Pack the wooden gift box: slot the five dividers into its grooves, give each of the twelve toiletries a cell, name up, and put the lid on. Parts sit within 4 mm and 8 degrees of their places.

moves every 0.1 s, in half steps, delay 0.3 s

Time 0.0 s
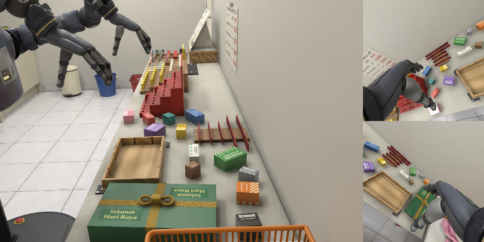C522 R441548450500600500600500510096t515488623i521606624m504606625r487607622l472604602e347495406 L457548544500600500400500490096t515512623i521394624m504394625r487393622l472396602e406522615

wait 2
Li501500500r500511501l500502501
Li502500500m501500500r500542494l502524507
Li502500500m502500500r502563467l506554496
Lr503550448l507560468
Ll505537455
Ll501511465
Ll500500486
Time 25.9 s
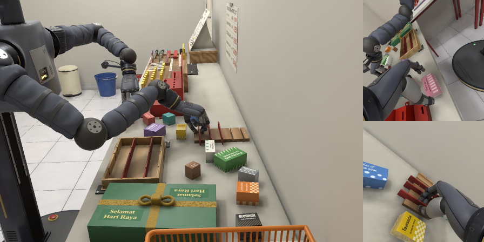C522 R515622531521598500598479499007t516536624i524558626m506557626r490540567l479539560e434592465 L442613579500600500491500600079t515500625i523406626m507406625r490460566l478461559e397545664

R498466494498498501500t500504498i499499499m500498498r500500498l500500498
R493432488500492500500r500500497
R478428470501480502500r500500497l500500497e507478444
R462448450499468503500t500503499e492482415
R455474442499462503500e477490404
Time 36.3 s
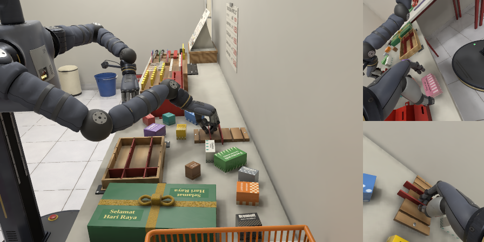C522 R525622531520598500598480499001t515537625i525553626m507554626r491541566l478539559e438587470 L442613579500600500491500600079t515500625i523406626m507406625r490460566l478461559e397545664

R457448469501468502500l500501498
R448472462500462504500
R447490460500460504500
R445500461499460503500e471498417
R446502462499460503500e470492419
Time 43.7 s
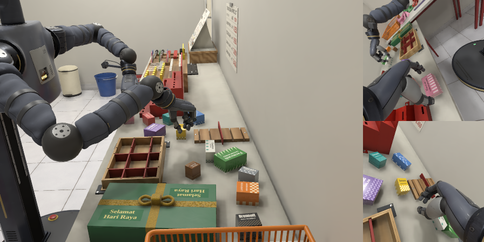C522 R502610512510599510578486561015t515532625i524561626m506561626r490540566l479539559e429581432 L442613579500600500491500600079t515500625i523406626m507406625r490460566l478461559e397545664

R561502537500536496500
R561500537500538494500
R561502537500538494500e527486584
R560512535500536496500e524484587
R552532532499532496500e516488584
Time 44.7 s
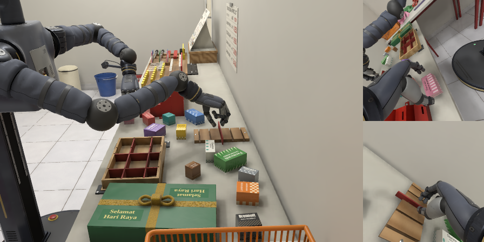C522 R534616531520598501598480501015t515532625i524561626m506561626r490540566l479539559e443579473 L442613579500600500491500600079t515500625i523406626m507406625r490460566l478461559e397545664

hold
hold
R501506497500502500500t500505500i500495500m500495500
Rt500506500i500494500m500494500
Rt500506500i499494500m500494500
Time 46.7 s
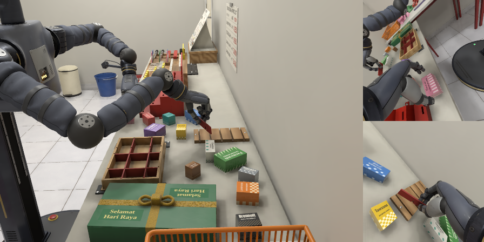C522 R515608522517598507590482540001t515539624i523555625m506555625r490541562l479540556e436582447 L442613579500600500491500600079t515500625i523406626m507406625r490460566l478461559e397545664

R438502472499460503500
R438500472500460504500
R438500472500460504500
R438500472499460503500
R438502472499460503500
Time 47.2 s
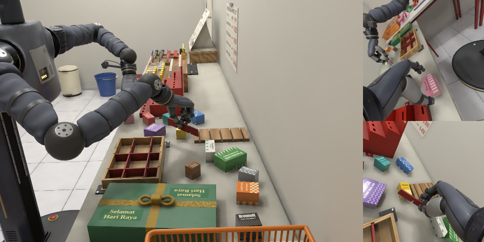C522 R498608514512599510570484570001t515539624i523555625m506555625r490541562l479540556e428580430 L442613579500600500491500600079t515500625i523406626m507406625r490460566l478461559e397545664

R438502472499460503500
R438500472499460503500
R438500472497462503500e478484470
R439502473496462501500
R441506473498462501500
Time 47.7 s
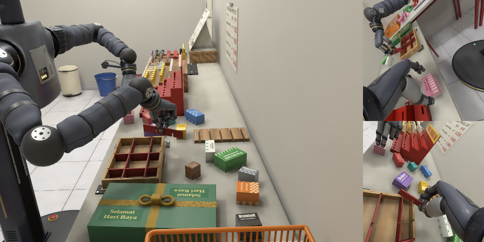C522 R481608507506599512540487591001t515539624i523555625m506555625r490541562l479540556e420577419 L442613579500600500491500600079t515500625i523406626m507406625r490460566l478461559e397545664

R449516478499466503500
R461526482499474503500
R479520491
hold
hold
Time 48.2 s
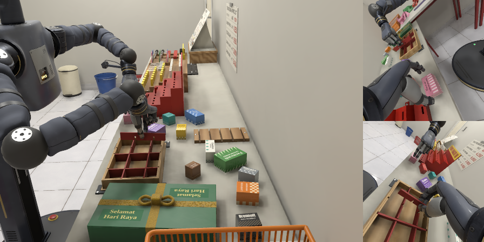C522 R465609500501599511507489599001t515539624i523555625m506555625r490541562l479540556e414575412 L442613579500600500491500600079t515500625i523406626m507406625r490460566l478461559e397545664

hold
R498508501497498497500
R498514501496498495500
R498512501
R500506500499500498500
R500504500
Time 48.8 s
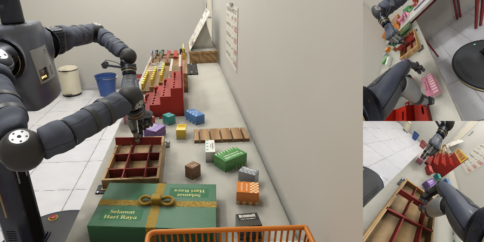C522 R462613499501600510501490600001t515539624i523555625m506555625r490541562l479540556e413576412 L442613579500600500491500600079t515500625i523406626m507406625r490460566l478461559e397545664

R501504502
hold
R500504500
hold
hold
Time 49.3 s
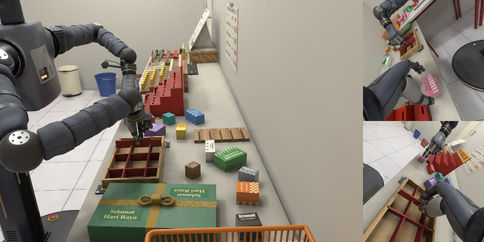C522 R462615499503600509500491600001t515539624i523555625m506555625r490541562l479540556e412576412 L442613579500600500491500600079t515500625i523406626m507406625r490460566l478461559e397545664

hold
R499510498
R499522498
R500528500502500499500
R500526500
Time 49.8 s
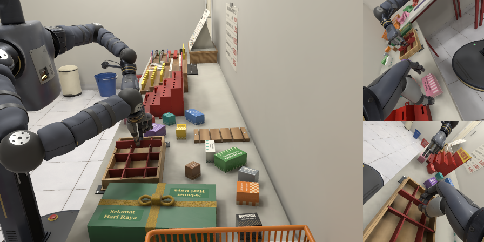C522 R462615499503600509500491600001t515539624i523555625m506555625r490541562l479540556e412576412 L442613579500600500491500600079t515500625i523406626m507406625r490460566l478461559e397545664

R500518500
R500512500
hold
hold
R500500500t501503499i500499500 L500522500t500497500i500503500m500504500
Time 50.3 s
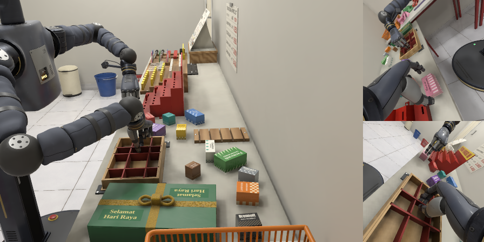C522 R462621499503600509500491600001t515539624i523555625m506555625r490541562l479540556e411579412 L442613579500600500491500600079t515500625i523406626m507406625r490460566l478461559e397545664

Rt500501500i500499500m500499500 L502540499502502499500t500496500i500504500m500505500
R500498500t500499500i500501500m500501500 L502534499t500496500i500504500m500505500
R500490500t500498500i500502500m500502500 L500516500t500496500i500504500m500505500
R500460500t500497500i500504500m500504500 Lt500496500i500504500m500505500
R505434496500504500500t500496500i500505500m500505500 Lt500496500i500504500m500505500
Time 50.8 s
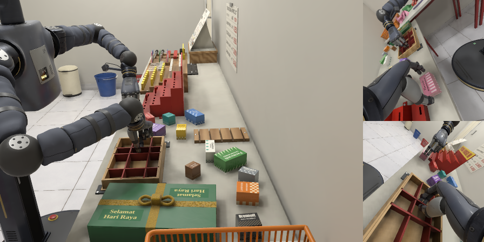C522 R462622499503600509500490600002t515538624i524555625m506555625r490541562l479540556e411579412 L442617579500600500491500600074t515498625i523409626m507409625r490460566l478461559e398546664

R523436481498514501500t500488500i500512500m500512500r500500502l500500502 L500500500t500496500i500504500m500505500
R542454463499526503500t500481500i500519500m500519500l500499502 Lt500501500i500504500m500499500
R556476454499534503500t500475500i500524500m500524500r500500502l500499503 Li500499500m500501500
R559492451498538501500t500478500i500521500m500521500r500500502 Lt501482499i500507500m500509499r500500499l501500499
R559498451498538501500r500500502e493484488 L500498500t502463494i499516498m499518496r500500497l501500497
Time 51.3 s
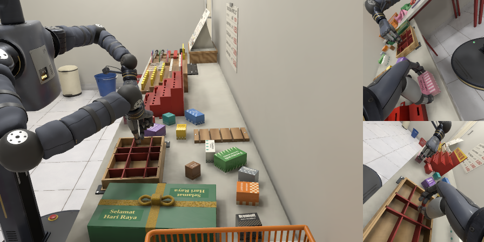C522 R464611497503600509505491599015t515532624i524562625m506562625r490541562l479540556e412575411 L442619579500600500492500600064t515494625i523415626m506415625r490460566l478461559e399546664

R559500453498538501500l500500501 L500490500t503452487i498524496m499523493
R559502451498536501500 L500458500m499524493r500500497l501499497
R559500451498536501500 L500426500t504452486i498525495m500525493r500500497l501499497
R559498451498538501500 L498402501
R559498453498538501500 L498392501r500499497l500500498
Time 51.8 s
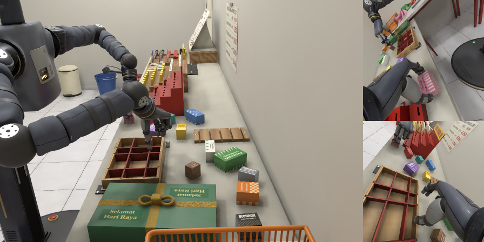C522 R480608484504600506538493592070t515504624i524589625m506589625r490541565l479539559e411571408 L443619579500600500492500600060t515491625i523416625m506417625r490460563l479461557e398546664

R559500453498538501500e505496502 L500390500e492472503
R559502453498536501500e513494506 L501390497r500499497l500500498
R559502451498536501500 L501392487
R559500451498538501500 L502398471
R559498451498538501500 L507416444499502503500t503453486r500499499l500499499
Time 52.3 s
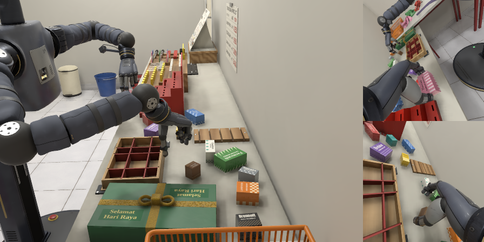C522 R496608471504600504568494573071t515504624i524589625m506590625r490541566l478539559e412569408 L442593579501600500492500600059t516491625i523417625m507417625r490460559l479460553e394541665

R559498451498538501500 L511440419499504503500e584460463
R560500450498538501500 L513468402500504500500e595458450
R561502452498536501500 L511488391500504500500i499525496m499525493r500499499l500499499e599464438
R559500453499536503500 L512496389500504500500e598472430
R559500451499538503500 L512500389498504501500e592472419
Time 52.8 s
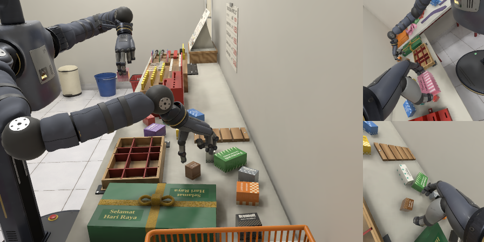C522 R510608459503600501587496549071t515504624i524589625m506590625r490541566l478539560e417568412 L443570570500600500493500600059t515491625i523417625m507417625r490459557l478460552e407533660

R559500451500538500500 L512502389497504499500e583472412
R559500453500536500500 L512502389499504498500e575476408
R559502453498536501500 L513504391499504498500e567482405
R557506453498536501500 L514512393497504499500e558488404
R548520461498530501500 L512538404e549502412
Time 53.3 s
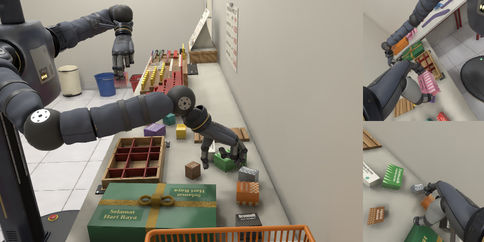C522 R528608444501600500599499512071t515504624i524589625m506590625r490541566l478539560e427566419 L447567538500600501497499600059t515491625i524417625m507417625r490458556l478458551e432523640

R535530472500522500500 L509564420497502499500e540520423
R519522487500512500500 L507588450e529538451
L504604477e520550473
R500500500497500499500 L502612495e514558486
L500610500t505452486r499499500e510554488
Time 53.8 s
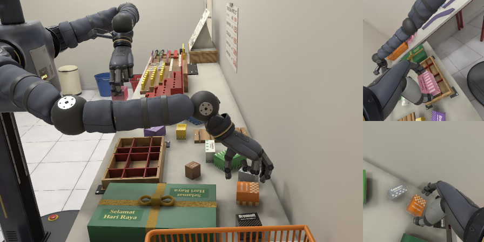C522 R541612432500600501599501483071t515504624i524589625m506590625r490541566l478539560e437563432 L449575511500600501500499600059t515491625i524417625m507417625r490458556l478458551e447522615

L501598502
L500578500500502500500
L498544501
L498514501
hold
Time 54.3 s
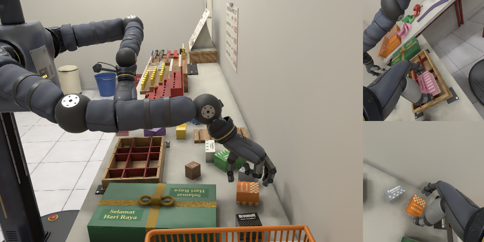C522 R542613432500600500598500482071t515504624i524589625m506590625r490541566l478539560e438563433 L450603508500600500500500600059t515491625i524417625m507417625r490457556l478458551e451536610

hold
L503504501
L504508500502498499500
L502514499
L499518498
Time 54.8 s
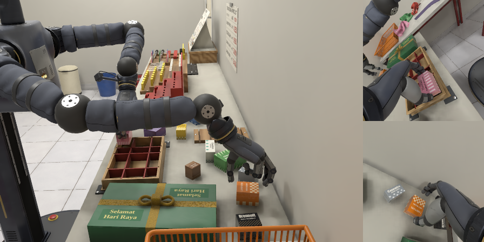C522 R542613432500600500598500482071t515504624i524589625m506590625r490541566l478539560e438563433 L450609508500600500501500600059t515491625i524417625m507417625r489457556l478458551e451539609

L498526501
L500530500
L500526500
L500516500
L500506500
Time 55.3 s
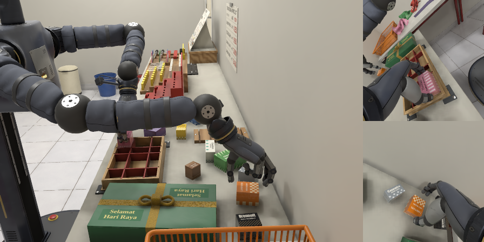C522 R542613432500600500598500482071t515504624i524589625m506590625r490541566l478539560e438563433 L450612508500600501500499600059t515491625i524417625m507417625r489457556l478458551e451542608

hold
hold
R498522501t500506500i500495500m500495500 Lt502474497i498513499m499513498
R496540501 L498498501t500501500i500501500m500501500
R499536503t500505500i500495500m500495500 L500496500t500501500i500499500m500499500
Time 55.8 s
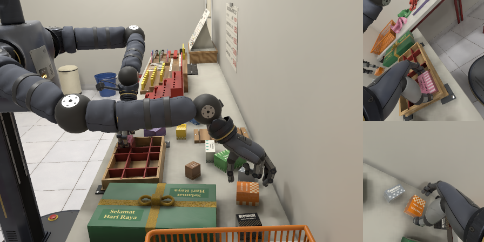C522 R542613432500600500598500482071t515504624i524589625m506590625r490541566l478539560e438563433 L450617508500600501501499600059t515491625i524417625m507417625r489457556l478458551e452544608

R501516502t500505500i500495500m500495500 L500488500t500502500i501497500m500497500
Ri500495500m500495500 L500460500t500502500i500496500m500496500e501472504
R499500498t500504500i500495500m500495500 L498428501t500508499i500492500m500492500r500501502l500501501e498452505
Rt500499500i500499500m500499500 L500406500t500509499i500490500m500490500r500500504l501502505e495444510
Rt501517498i499493499m500493498r500500499l501500499 L500396500t500505500i500494500m500494500r500501504l501501504e492446514
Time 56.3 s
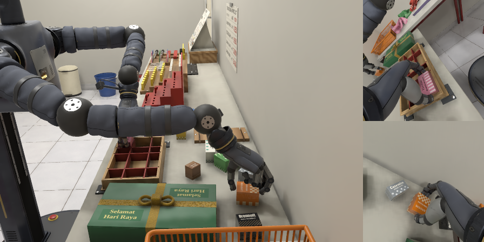C522 R542619432500600500598500482059t515510624i524583625m506583625r490541566l478539560e438566434 L450616508500600501501499600065t515495625i524415625m507415625r489457556l478458551e451544608

Rt503535492i499484498m500485496r500500497l501500497 L501390502i499499500l501502504e490442512
Rt504547484i498477495m499478493 L499392509t500498500r501503504l500501504e487448516
R500496500t504545485r500500497l501500497 L506400528500494500500t500498500l500501504e479452531
R498488501t504546484i498474494m499475492r500500497l501500498 L512414549500488500500r500501504l500499503e470458552
R495460504l500500498 L518438577500482500500m499501500r500500502l501500502e460474572
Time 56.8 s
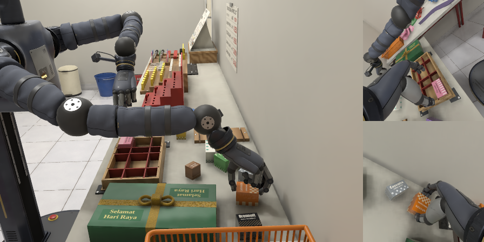C522 R542620432500600500598500482051t515514624i524580625m506580625r490541564l479539558e438566434 L450589508501600501501499600082t515502624i524406626m507405625r490458561l479461556e450530610

R487434505r500500497l500500498 L520464595501478502500r500500502e451492588
R464424511500498500500 L522486605501476502500r500500501e445504593
R439434518500496500500r500501497l500501498 L522498607500476500500e438512591
R418458526500494500500 L522500607500476500500e433516584
R405482531501494502500 L522500605500474500500e430518577
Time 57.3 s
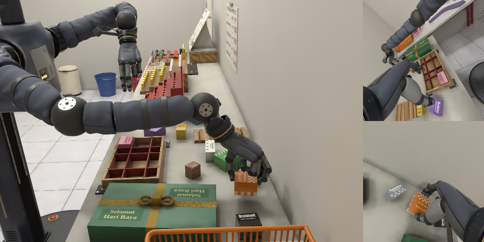C522 R540610433500600500598500482051t515514624i524579625m506580625r490540559l479539554e437564431 L455571527500600501486499599080t515501624i523406626m506406625r490460566l479461560e441521626

R399494533503494501500m499476493r499501499l500501499 L524506604500474500500e429522569
R399500533503492501500 L523516602500476500500e432526557
R398502531501492504500 L520542589501480502500e441532547
R400502530501494504500r500501499l500501499 L516568571502484499500e453534534
R401502532501494502500 L510590545502490499500
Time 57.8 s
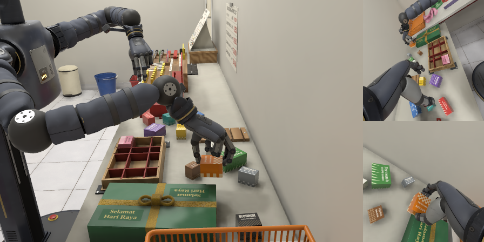C522 R519602440501600499599499486051t515514624i524579625m506580625r490542557l479541552e420565413 L461572553500600500465501594080t515501624i523406626m506406625r490460566l479461560e422526649

R401502532501492502500 L506602521
R401500532501492502500 L502606506500498500500
R401502532501494502500e443474468 L500606500
R401504532501494502500 L500594500
R403506532501494504500 L498574501
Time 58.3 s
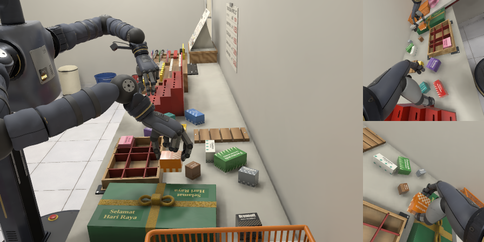C522 R492602448501600499600499493051t515514624i524579625m506579625r490543556l478542551e403563401 L464591569500600500454500589080t515501624i523406626m506406625r490460566l479461560e412535658

R420518525501494504500 L498542501
R444526516 L500514500
R471520508503498501500
R491508503
hold
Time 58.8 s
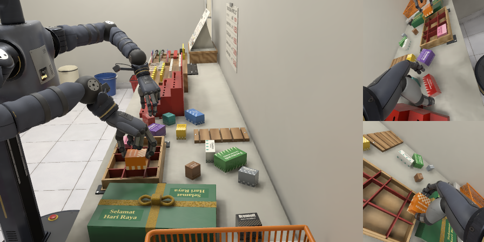C522 R466604457500600499600500498051t515514624i524579625m506579625r490543556l478542551e390558395 L464613569500600500453500588080t515501624i523406626m506406625r490460566l479461560e414543656

hold
R503512501
R503526501501500502500
R502528499
R500524500
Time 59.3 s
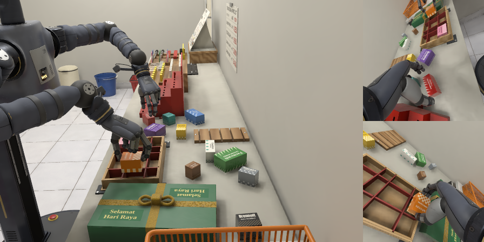C522 R464607457500600500600500499051t515514624i524579625m506579625r490543556l478542551e388557394 L464613569500600500453500588080t515501624i523406626m506406625r490460566l479461560e414543656

R498526501
R498530501
R500526500
R500516500
R500506500
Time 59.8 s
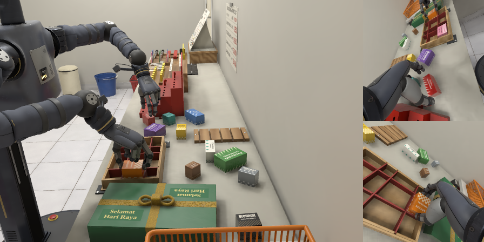C522 R464613458499600501600501499051t515514624i524579625m506579625r490543556l478542551e388559395 L464613569500600500453500588080t515501624i523406626m506406625r490460566l479461560e414543656

hold
hold
Rt502525495i499487498m500488497 L500520500t500494500i500504500m500505500e507500495
R500498500t500499500i500499500m500499500 L499538498
R500496500t500499500i500501500m500501500 L499534498t500494500i500504500m500505500
R503490501t500498500i500503500m500503500 L500518500t500495500i500504500m500505500
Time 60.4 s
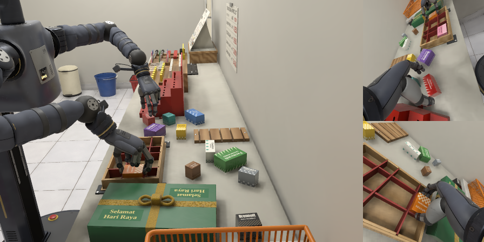C522 R464617458499600501600501499051t515514624i524579625m506579625r490543556l478542551e388561395 L464613569500600500453500588080t515501624i523406626m506406625r490460566l479461560e414543656

R509468501500506500500t500498500i500504500m500504500 Lt500495500i500504500m500505500
R520448503500512500500t500492499i500508500m500508500r500499502l500499501 Lt500495500i500504500m500505500
R541460506500522500500t500493500i500507500r500497503l501498505 Lt499500500i500504500m501500500
R559484510500532500500t501497500i500503500m500502500r500498506l500499503 Li500505500
R568498511498536501500t501501500i500499500r500499504l501499505 Lt501482499i500507500m500508499r500499499l500499499
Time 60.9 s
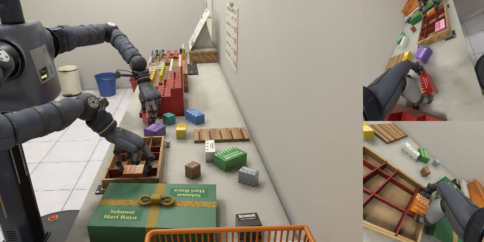C522 R465614458499600501600501497058t515510624i524582625m506583625r490543556l478542551e389560395 L464619569500600500453500588065t515493624i523413625m506414625r490460566l479461560e416544655

R570500510497536499500l501499504 Lt503463494i499515499m499517497r500500497l500500497
R567500509499536498500t500502500r500500502e571526548 L500498500t505450486i498522497m499523494l501500497
R567498509499536498500r500500502l500500502 L500490500t504453486i498523497r500500497l501500497
R567498509498536501500r500500502l500500502 L500462500t504452485i498525496m500525493r500500497l501499497
R568500511498536501500r500500502 L500432500r500500497
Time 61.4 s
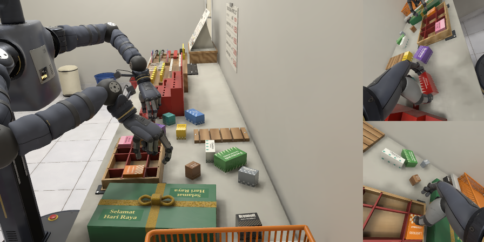C522 R480609460499600501595501470067t515505624i524587625m506587625r490540562l479540557e405569404 L464619569500600500453500588060t515491624i524415626m506415625r490460564l479461559e416544655

R566502512499536498500r500500502 L497410499r500500497l500500498e486466507
R564504511499534498500 L499400496r500500497l500500498e491460503
R554516508499528498500 L503400484500504500500
R538526505497522499500 L509408467500508500500r499499498l500499498
R520518503 L514428439501514502500
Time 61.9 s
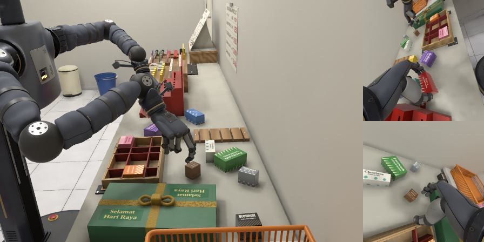C522 R498609463499600501580501440066t515506624i524587625m506587625r490540565l478539560e423574419 L464606569500600500453500588059t515489625i523415626m507415625r491460560l479460554e414540657

R506506500 L516450417501520502500
L518474404500522500500r500498499l500499499e580476432
L521492401500522500500e579482424
R500500500 L522500398500524500500
L522500398499524498500
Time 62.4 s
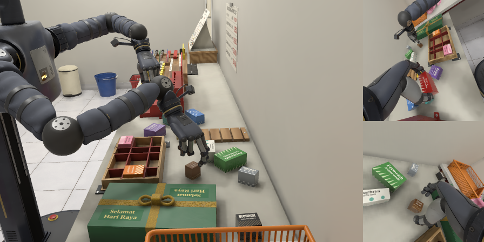C522 R507613464500600500569500428066t515506624i524587625m506587625r490540566l479539560e430576428 L467585557500600500462500593059t515489625i523415626m507415625r490459557l478459552e423532650

L522500398499524498500
L521504401500524500500e555506407
L520518405498522501500
L517538413497520499500
L514564433499516498500
